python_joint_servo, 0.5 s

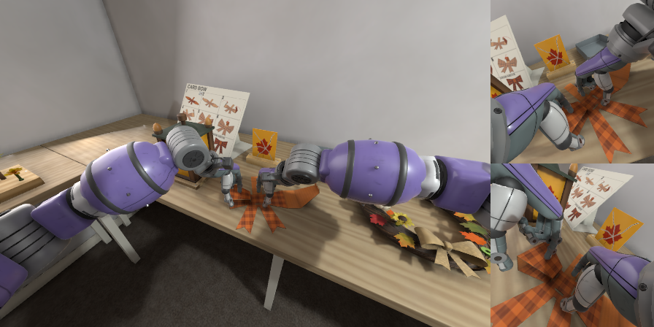R joints 121 40 -97 103 57 -53 66, 587 -55 17, -3 17 -98, 97 23 1, 32, tips 15 14 125, 15 79 125, 6 44 74, -10 40 66. L joints 99 34 -61 104 59 -76 46, 557 29 51, -15 -18 -97, -94 34 8, 33, tips 15 -14 124, 15 -79 126, 6 -44 74, -10 -40 66. Torso joints 304. Base. Camera 206 0 404, 83 0 -56, 0 -100 0
right.servo_j([2.109, 0.691, -1.696, 1.800, 0.989, -0.926, 1.146])
right.gripper.move(0.032)
right.move_thumb(0.015, 0.014, 0.125)
right.move_index(0.015, 0.079, 0.125)
right.move_middle(0.006, 0.044, 0.074)
right.move_ring(-0.010, 0.040, 0.066)
left.servo_j([1.727, 0.593, -1.068, 1.815, 1.027, -1.327, 0.809])
left.gripper.move(0.033)
left.move_thumb(0.015, -0.014, 0.124)
left.move_index(0.015, -0.079, 0.126)
left.move_middle(0.006, -0.044, 0.074)
left.move_ring(-0.010, -0.040, 0.066)
torso.move(0.304)
base.move(0.000, 0.000, 0.000)

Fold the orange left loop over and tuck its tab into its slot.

right.servo_j([2.101, 0.692, -1.699, 1.803, 0.975, -0.921, 1.155])
right.gripper.move(0.034)
right.move_thumb(0.015, 0.012, 0.125)
right.move_middle(0.006, 0.044, 0.075)
left.servo_j([1.741, 0.586, -1.062, 1.811, 1.039, -1.343, 0.809])
left.gripper.move(0.032)
left.move_thumb(0.016, -0.014, 0.124)
left.move_index(0.015, -0.079, 0.125)
left.move_middle(0.006, -0.044, 0.075)
